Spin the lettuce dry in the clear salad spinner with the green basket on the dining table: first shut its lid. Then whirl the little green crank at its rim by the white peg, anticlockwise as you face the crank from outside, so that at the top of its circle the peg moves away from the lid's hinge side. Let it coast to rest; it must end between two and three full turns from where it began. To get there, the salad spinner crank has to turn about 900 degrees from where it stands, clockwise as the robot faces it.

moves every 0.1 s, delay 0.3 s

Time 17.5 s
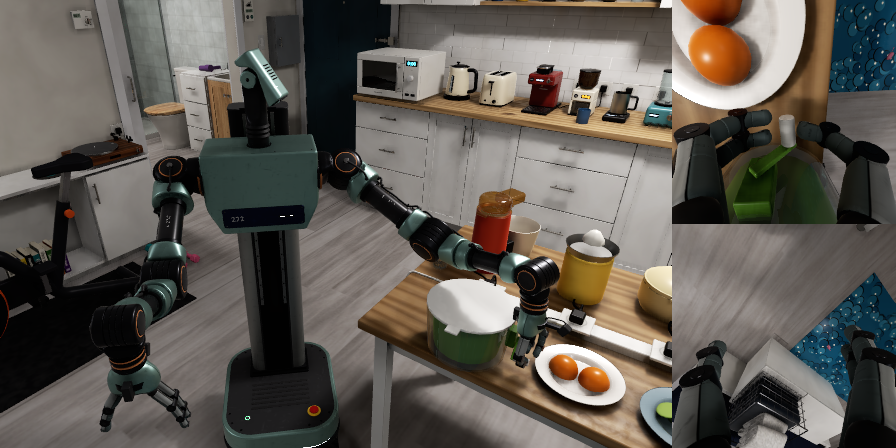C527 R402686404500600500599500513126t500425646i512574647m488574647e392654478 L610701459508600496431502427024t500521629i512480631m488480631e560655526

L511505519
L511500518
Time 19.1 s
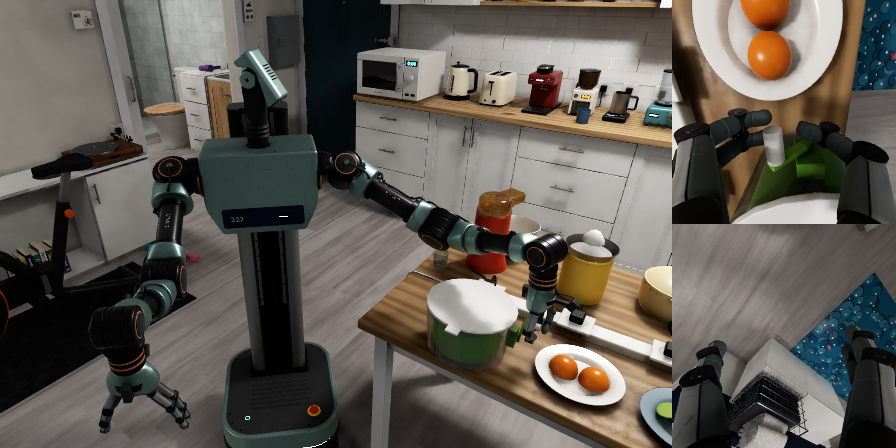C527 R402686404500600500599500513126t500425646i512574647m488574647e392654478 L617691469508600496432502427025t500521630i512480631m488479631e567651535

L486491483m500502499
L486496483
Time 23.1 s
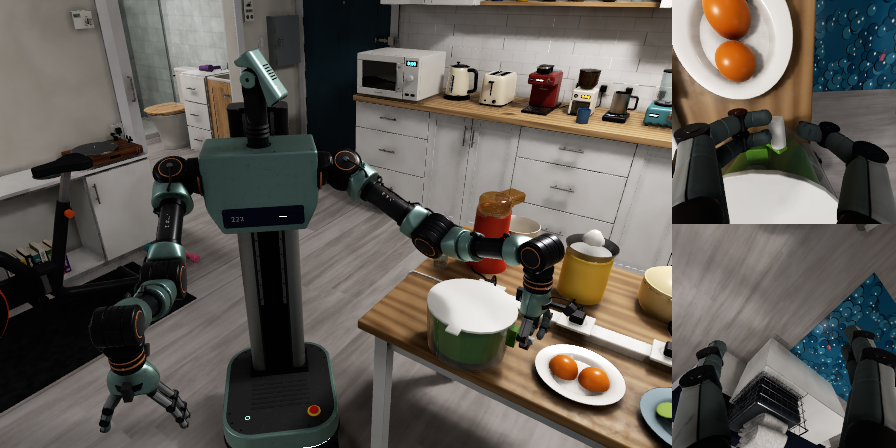C527 R402686404500600500599500513126t500425646i512574647m488574647e392654478 L608685456508600496432502427024t500521630i512480631m488480630e560649522

L509481494
L506481495
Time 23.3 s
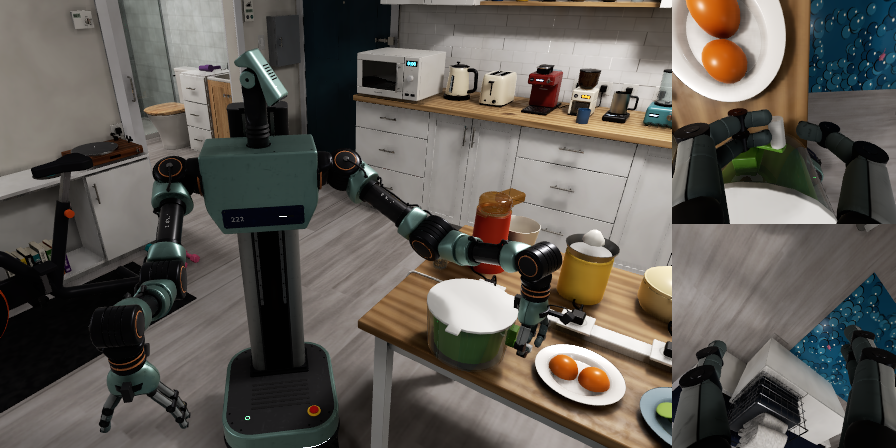C527 R402686404500600500599500513126t500425646i512574647m488574647e392654478 L606689454508600496432502427024t500521630i512480631m488480630e559651521

hold
hold
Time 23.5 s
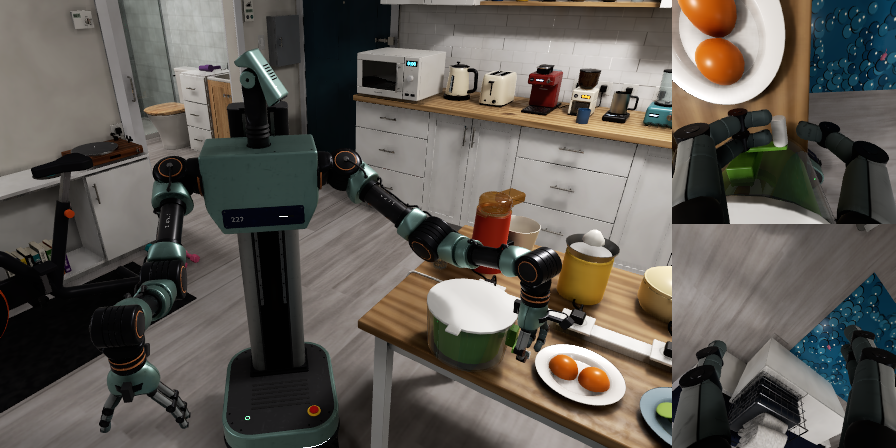C527 R402686404500600500599500513126t500425646i512574647m488574647e392654478 L607691453508600496432502427024t500521630i512480631m488480630e559650520

hold
hold
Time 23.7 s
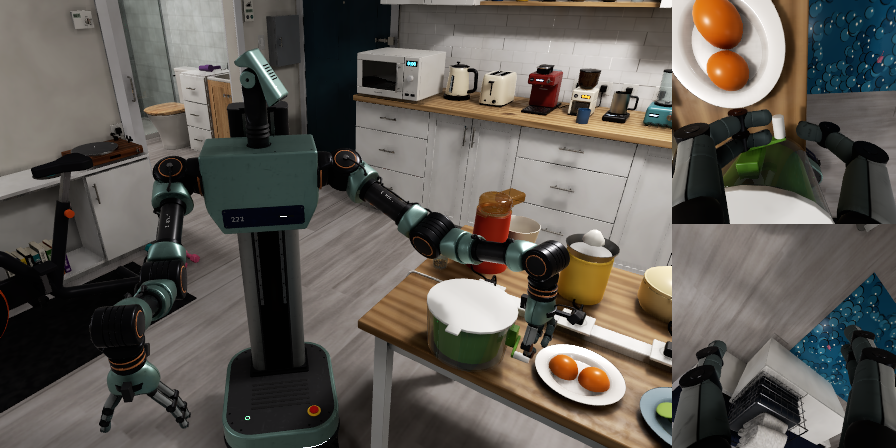C527 R402686404500600500599500513126t500425646i512574647m488574647e392654478 L609686451508600496432502427024t500521630i512480631m488480630e558646517

hold
hold
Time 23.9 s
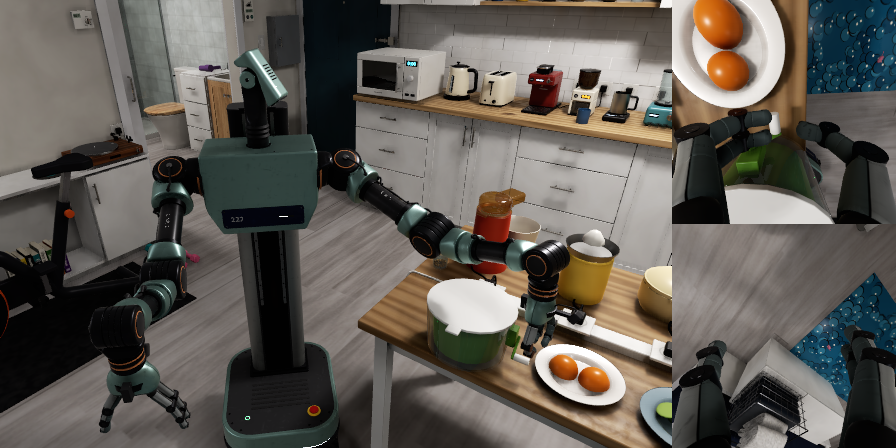C527 R402686404500600500599500513126t500425646i512574647m488574647e392654478 L609686451508600496432502427024t500521630i512480631m488480630e558646517

hold
L503487499498500499500t500508500i500492500m500491500
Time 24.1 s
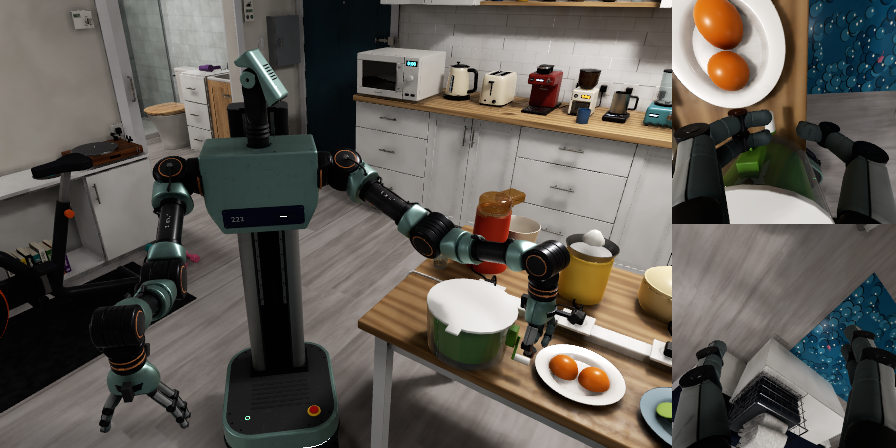C527 R402686404500600500599500513126t500425646i512574647m488574647e392654478 L609686451508600496432502427024t500521630i512480631m488480630e558646517

L506474497496500497500t500514503i500483506m500483506
L506461496495500495500t500517511i500480515m500480515
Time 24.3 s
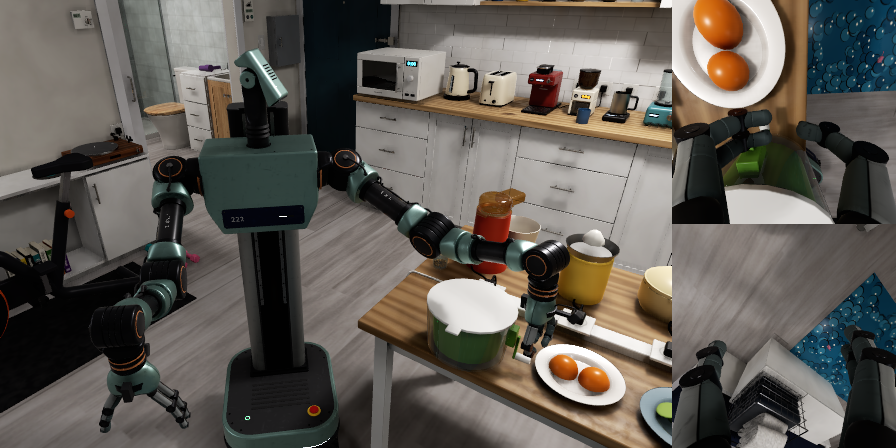C527 R402686404500600500599500513126t500425646i512574647m488574647e392654478 L609686451508600496432502427024t500521630i512480631m488480630e558646517

L505454497494500495500t500518515
L504451498494500496500t500513512
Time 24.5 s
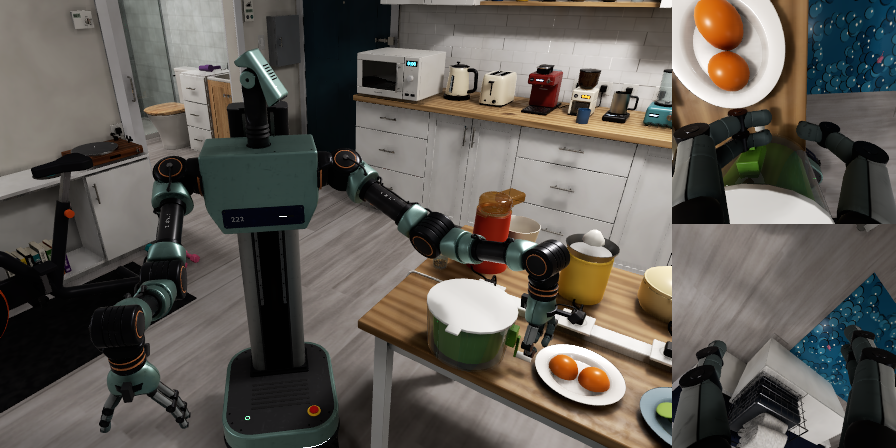C527 R402686404500600500599500513126t500425646i512574647m488574647e392654478 L610684451508600495432502427026t500522630i512479631m488479631e559645517

L502453499495500496500i500495503m500495503
L500461500496500497500m500497502
